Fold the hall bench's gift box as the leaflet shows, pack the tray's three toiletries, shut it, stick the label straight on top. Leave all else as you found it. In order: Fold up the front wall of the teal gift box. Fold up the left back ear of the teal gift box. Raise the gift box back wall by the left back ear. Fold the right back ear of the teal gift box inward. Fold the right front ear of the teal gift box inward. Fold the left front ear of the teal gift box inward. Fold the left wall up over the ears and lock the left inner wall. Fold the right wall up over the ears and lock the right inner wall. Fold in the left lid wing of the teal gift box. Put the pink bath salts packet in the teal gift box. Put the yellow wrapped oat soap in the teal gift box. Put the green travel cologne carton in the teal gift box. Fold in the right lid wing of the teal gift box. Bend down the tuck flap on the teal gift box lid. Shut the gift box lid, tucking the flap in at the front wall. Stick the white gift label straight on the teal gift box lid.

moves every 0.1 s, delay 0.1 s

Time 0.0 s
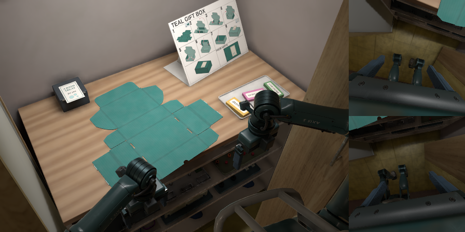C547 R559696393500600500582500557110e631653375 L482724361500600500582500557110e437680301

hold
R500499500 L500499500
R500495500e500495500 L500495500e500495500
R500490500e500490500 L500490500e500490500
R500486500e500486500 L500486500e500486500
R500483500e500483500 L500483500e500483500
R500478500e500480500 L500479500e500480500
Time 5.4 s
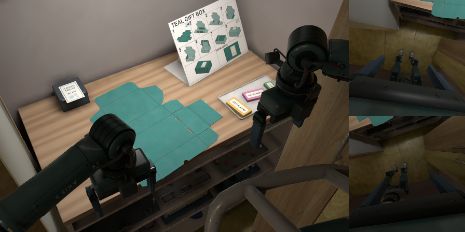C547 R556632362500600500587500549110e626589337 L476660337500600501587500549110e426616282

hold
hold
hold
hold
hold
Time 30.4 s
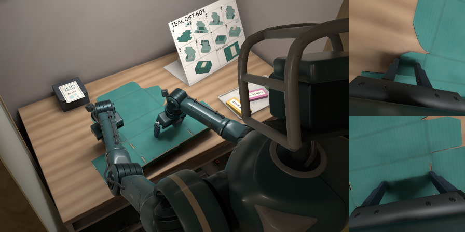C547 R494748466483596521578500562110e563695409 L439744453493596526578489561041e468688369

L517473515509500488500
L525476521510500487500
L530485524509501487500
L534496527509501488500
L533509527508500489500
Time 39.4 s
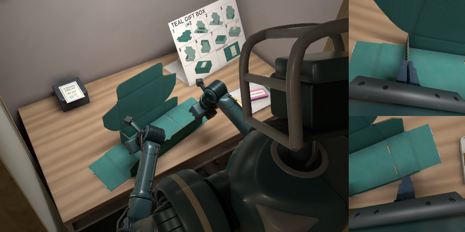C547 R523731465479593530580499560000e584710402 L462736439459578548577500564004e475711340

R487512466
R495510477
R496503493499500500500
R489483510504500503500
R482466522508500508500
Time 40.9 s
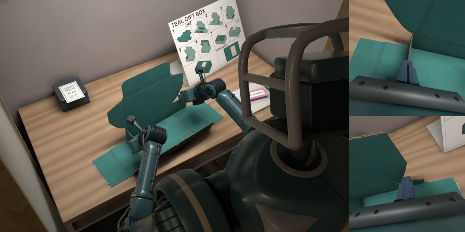C547 R506728495443564551577521560000e583706409 L465736440462578550578498562002e476711341

R500519508499499499500
R513512496496499496500
R519507483494499491500
R517506474492498486500
R510506470491497484500
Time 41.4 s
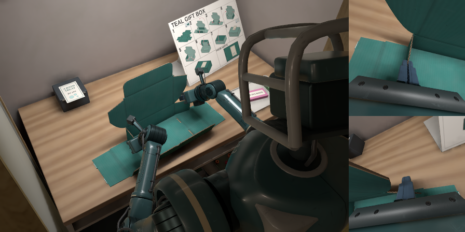C547 R508735497445568548577519560000e584705411 L465736440463578550579498561002e476711340

R501506470490498484500
R492505470490498484500
R484503473491498484500
R476502478493499486500
R468502482495499490500 L501521497494500497500
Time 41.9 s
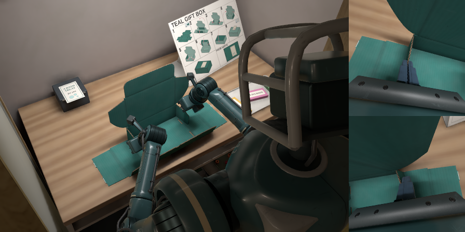C547 R509736481467588534579506561000e579703411 L465736440463578550579499561002e475711340

R462503489497499495500 L503516499493502495500
R460501494 L506510502490504493500
R477485491 L505504503489504492500
R503468487501499502540 L501499501490503493500
R523470484503500503540 L502500499
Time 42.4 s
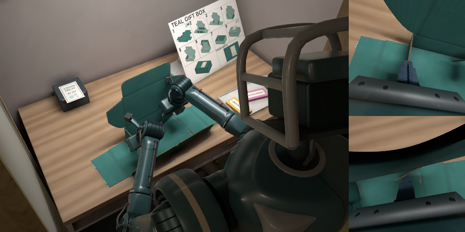C547 R494734475477593530579500561000e566695412 L464736440466583544578499562002e475710344

R534480485504500504540 L501502499
R541488487505500504540
R541493490506500504538 L500503500
R527498494
hold
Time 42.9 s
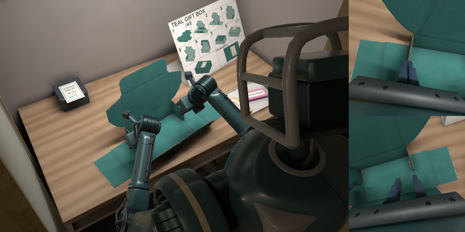C547 R510723468471589536579501561030e581708405 L465735440470586541579499561002e475708346

R500501501500500500500
hold
R504501499500500500460 L500504499
R522502492500499501460 L500510499502500503500
R542503485501498501460 L501516498506500506500
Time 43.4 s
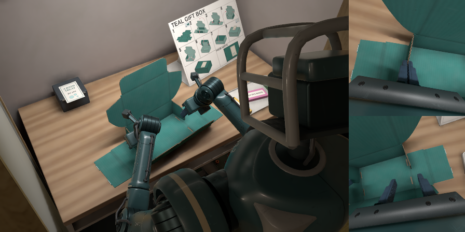C547 R515723467470587538579501562053e584709404 L465735440470586541579499561002e475708346

R551502481502497501460 L502520496506500506500
R549505481501497501465 L502522497504500505500
R539517487499498499500 L502523497503500504500
R526529494498499498500
R509536502497499497500
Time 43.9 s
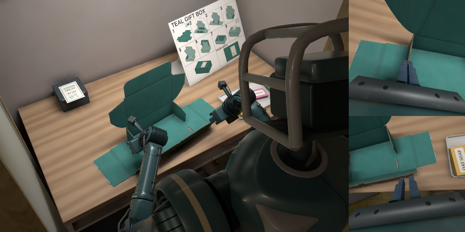C547 R537724458466586538576501565012e605717393 L465736440461576552579499561002e476711339

R496536510496500497500
R485522518497500497500
R480506524498500498500
R478497525497500498500
R478495522496500497500
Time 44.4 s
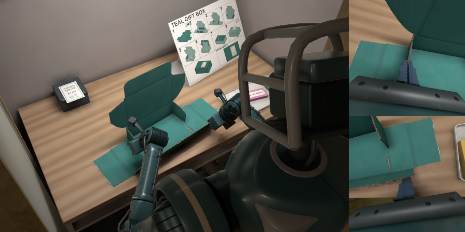C547 R537739463470589534576501565000e603716396 L465736440460575553579499561002e476712339

R485496514
R494498506
hold
hold
hold
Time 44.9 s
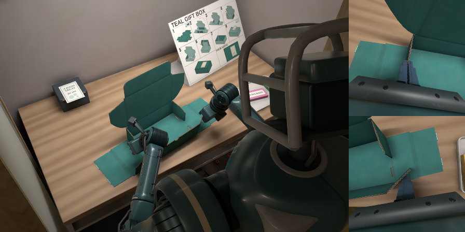C547 R531737469473591530576501565000e596713403 L465736440460575553579499561002e476712339

R487499503498500498500
R474497502496501497500
R468496495495501497500
R472496487496500497500
R478498480498500498500
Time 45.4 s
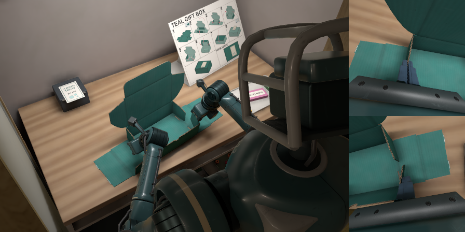C547 R523736468476594526576501565000e588709406 L465736440460575553579499561002e476712339

R483502475499500499500
R489506471
R496510472
R498508483
R498502496 L501522497
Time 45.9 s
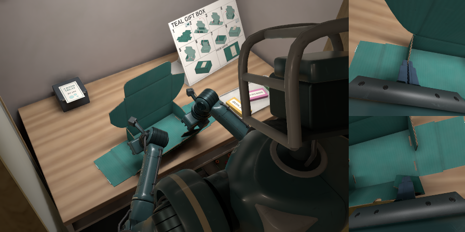C547 R516737454478594525576501565000e584712399 L465736440460575553579499561002e476712339

R494489506502500502500 L500517498496500498500
R489477511505500504500 L499511500
R487471513506500505500 L498505501
R488472514505500505540 L497500503496500497500
R497482519504500504540 L498499502
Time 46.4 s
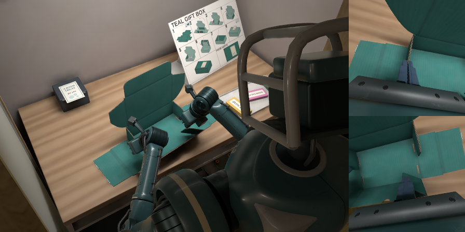C547 R512729456473591531576501565000e582711400 L465736440461576553579499561002e476712339

R506493526503500503540
R511499529503500502540
R511499527503500502536
R506499517
hold
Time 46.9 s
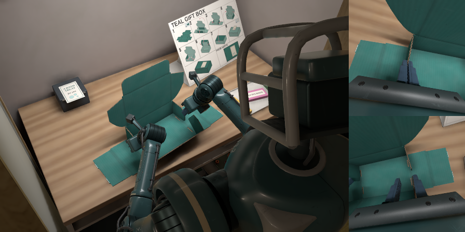C547 R514723469468588536576501565036e584708406 L465736441463578550579498561002e476711341

hold
hold
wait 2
R500501500
R500502500
hold
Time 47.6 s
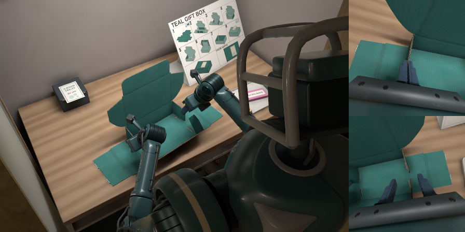C547 R515723471468587537576501565054e584708407 L465736441463578551579498561002e476711341

hold
hold
R500518499 L500507500502500502500
R499535499500501500500 L500513500504500503500
R499539499 L501517498504500503500
R498534500500501500500 L501521498503500503500
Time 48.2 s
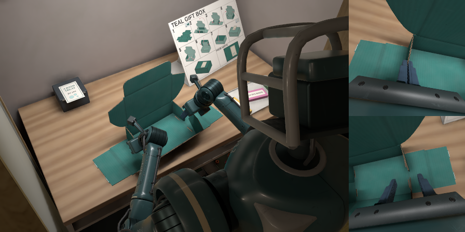C547 R515729470468588536576501565054e586709405 L465736441460575553579498561002e476712339

R498531502 L501522498502500503500
R497526504
R494517508
R490508512
R489507513
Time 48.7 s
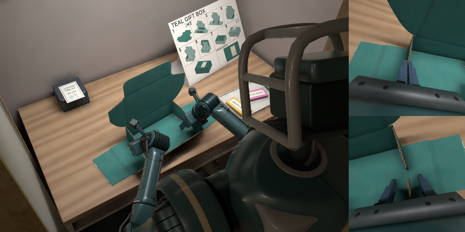C547 R513745472469587537577501564054e586710403 L465736441457569558579498561002e477712337

R489510513
R490512513 L501517498495500497500e498499501
R491512512500500500460 L500512499494500496500e496497505
R495510507500500500460 L500506500492500495500
R499507502500500501460 L499502500491500494500
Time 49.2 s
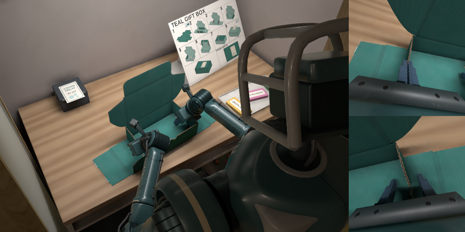C547 R508746478469588537577501564054e580706408 L465736441457569558579498561002e476712337

R498510499500500501460 L500502500493500495500
R497513498500500501464
hold
hold
hold
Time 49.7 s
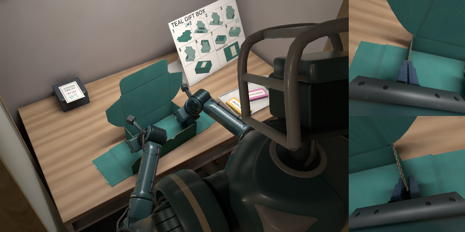C547 R507747479469587538578500563011e579705408 L464735441460575553578498562002e475711340

hold
L500503501493500495518
L499501501488500490500
L499499501485499488500
L499492500487499489489
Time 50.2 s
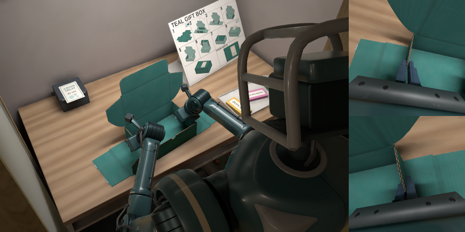C547 R507747479469587538577500564003e579705408 L464736441464579548578498562006e475710344

L504478492492499493500
L509467482497500498500
L513475469501500501500
L514491459503500503500
L515500454503500503500
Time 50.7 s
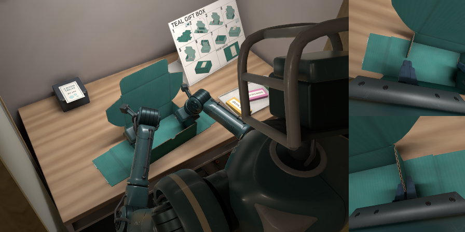C547 R507747479469587538577500564003e579705408 L468724433473589537578497563000e474708346

L515504454503500503500
L514511458e500509455
L510519466e499505459
R502514499 L502527485498500499500
L493532503497500497500
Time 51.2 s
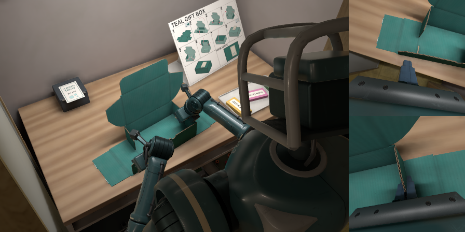C547 R507747479469587538577500564003e579705408 L475727411470586541578497563000e474714322

L484522518497500497500
L479509527497500498500
L481503532497500498500
L486503534496500497500
L495503535495500496500
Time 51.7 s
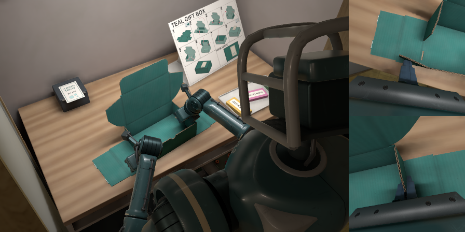C547 R507747479469587538577500563003e579705408 L468737418474590536578498563000e473713329

L504502535494500495500
L515501532496500497500
L524501526498500499500
L532501516499500499500
L534502506
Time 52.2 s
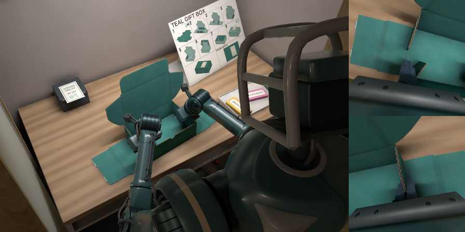C547 R507747479469587538578500563003e579705408 L472738435479594529577498563000e477708348

L521502501
L507498501501500501500
L501481504504500504500
L497464506507500506500e492496504
L483467500505500504500
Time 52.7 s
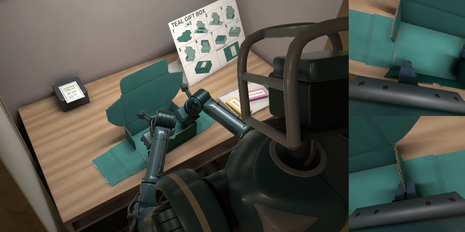C547 R507747479469587537577500564003e579705408 L481736437479593529577498563000e482709351

L467482491
L458493486499500499500
L456499483498500497500
L456505482497500497500
L456510482496500497500
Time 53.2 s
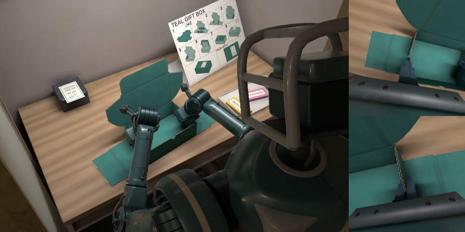C547 R507747479469587538577500564003e579705408 L467724433475591534578497563000e472707346

L458517482495500497500
L461521482496500497500
L462524482496500497500
L462525482495500496500
L462525482495499496500
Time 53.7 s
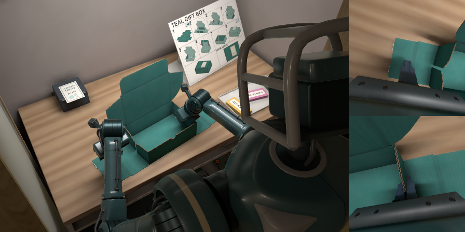C547 R507747479469587538577500564003e579705408 L443733421481594527578497563000e463706336

L465523483496499497500
L479514490
L493505498
hold
L500501501
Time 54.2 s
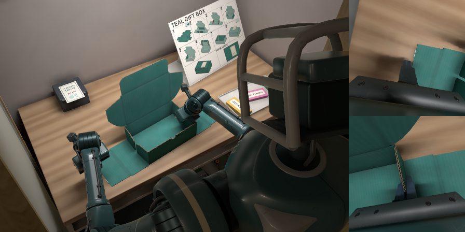C547 R507747479469587538577500564003e579705408 L429741414485596522577497563000e459704332

L500503501
R502514499498500502500 L501512503499500499500
R502513499497500504500 L502520505498500499500
R502513499497500503500 L505515507
L509504509501501499500
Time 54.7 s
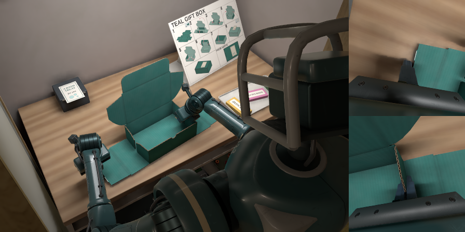C547 R507747479466587536577504564003e580705408 L429746415486597521577498564000e460704333

L508491508506500495500
L508482508512500491500
L511481510515500489500
L515483513515499488500
R500514497500500500500 L519486516515499488500
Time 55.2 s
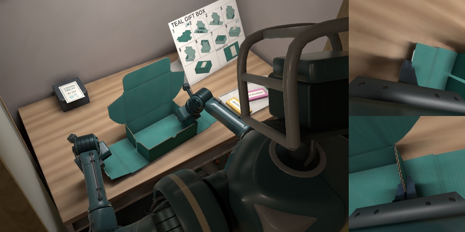C547 R507747480466587536577504564003e580705409 L433741418496594534576481562000e461706331

R500514496500500500500 L521489518515499488500
R500514496499500500500 L521497517515499488500
R500514496499500500500 L519504515514499489500
L514518511511499490500
L512526510509499492515
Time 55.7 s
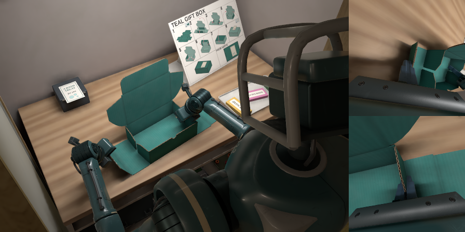C547 R507747480469587538577500563003e580705408 L441736424511582556568452555000e467710328

R498514496499499500500 L515520509505499495500
L510494511504498500522
L515477513
L520475517502499501507
R500514497 L524477522502499501500
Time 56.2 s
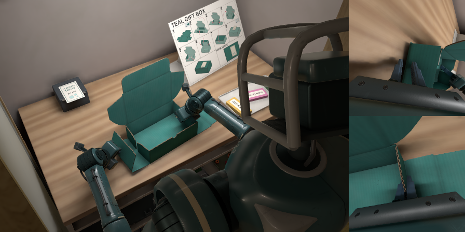C547 R507747480468587537577501563003e580705408 L448737429515573566563441551022e472713328

L527483523502498502521
L528489524501498503500
L527493523500499504522
L521497519496499508500
L516502514492499513505
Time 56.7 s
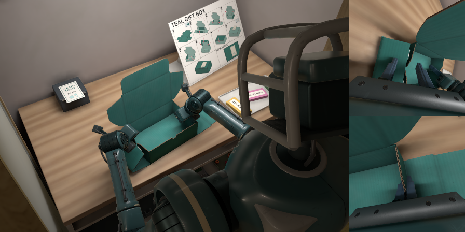C547 R507747480469587538577500563003e580705408 L462728440509572568564443551053e478713336

L510505510491499515500
L506507506490499515500
L503509504489499514500
L501511503489500514495
L499515501488500514500
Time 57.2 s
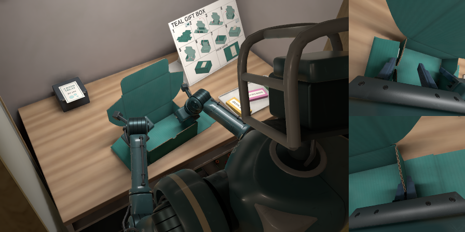C547 R507747480469587538577500563003e579705408 L467730445487583555574471561058e481711345

L498519500488500513500
L500526498487501505500
L500530495486501497500
L497524493490500496500
L496513494495500497460
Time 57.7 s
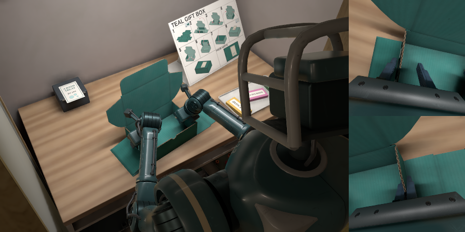C547 R507747479469587538577500564003e579705408 L468741444476591535578497563053e482708352

L495507494497500498460
L493506494498499499460
L495505495499499499460
L496504496499500498465
L499504498
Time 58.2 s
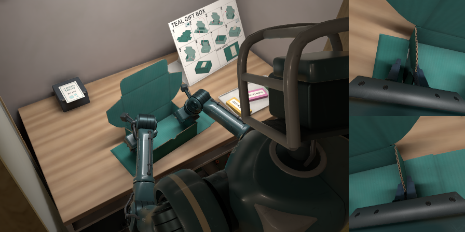C547 R507747479468587537577500564003e579705408 L465744441477593530577498564027e481708352

hold
hold
hold
hold
hold
hold
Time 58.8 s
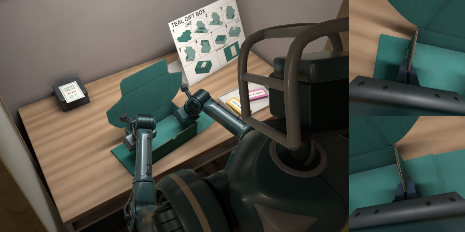C547 R507747479468587537577500564003e579705408 L465744441478593529577498564003e480708352

L501500504501500500530
L503496508502499500500
L504492511503499501500
L505490512502499501500
L508489515502500502500
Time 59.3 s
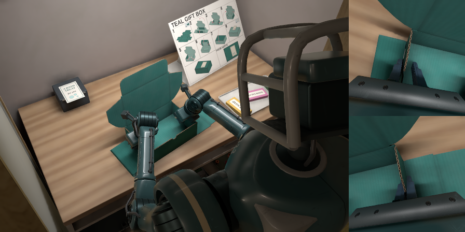C547 R507747479469587538577500564003e579705408 L466742443476592531576498565030e481707353

L511489518503500502500
L510494521502500502500
L507498524501500501500
L501500526
L496500526
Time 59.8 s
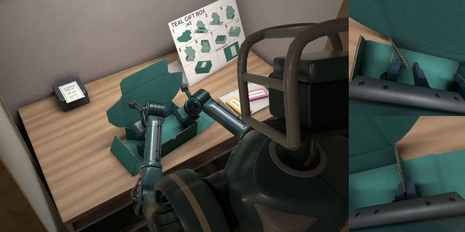C547 R507747479468587537577501564003e579705408 L471738454474591533576498565033e485703361

L493501521
L493501515
L495501508
L497501504
hold
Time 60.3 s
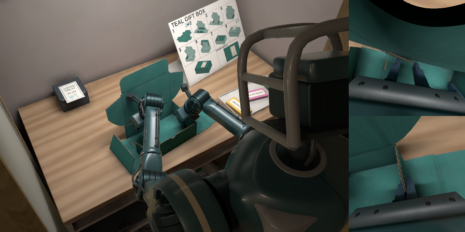C547 R507747480469587538578500563003e579705408 L469738462474591533576498565032e485697369

L499501498
L503496482
L506488464500500500468
L500477461499500499500e488518471
L492470466
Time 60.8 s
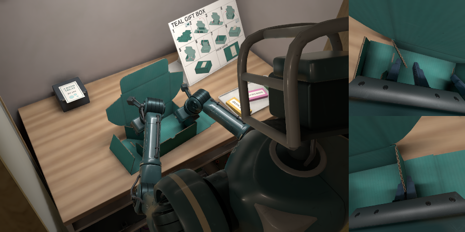C547 R507747479469587538578500563003e579705408 L470734454474590534576497565032e484702362

L488476463497500498500
L488488458496500497500
L492506463
L498522471497500498500
L502530481
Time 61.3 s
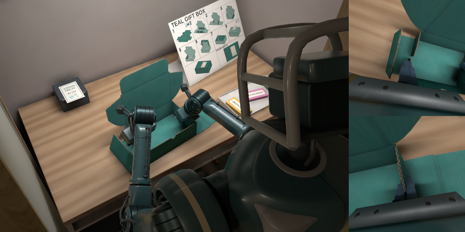C547 R507747479469587538577500563003e579705408 L465727431477592531576497565000e478708349

L505531491498500499500
L508524504498500499500
L511514517498500499500
L516505523499500499500
L522502521
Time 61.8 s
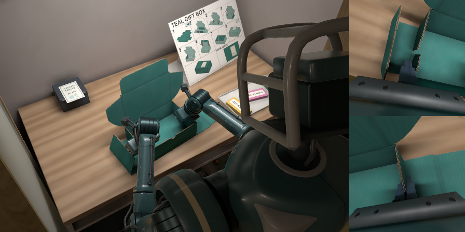C547 R507747479469587538577500563003e579705408 L469739432479594528576498565000e481711345

L527501514
L529500507
L525500500
L520501496
L512502496
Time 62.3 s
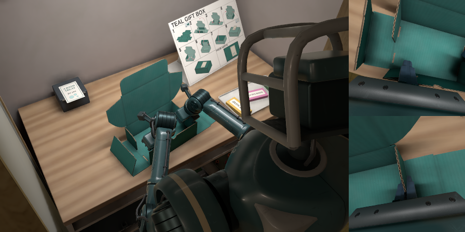C547 R507747479468587537576500565003e579705408 L483738436479594528576497565000e488711351

hold
hold
L497501501
L479497502
L458490501
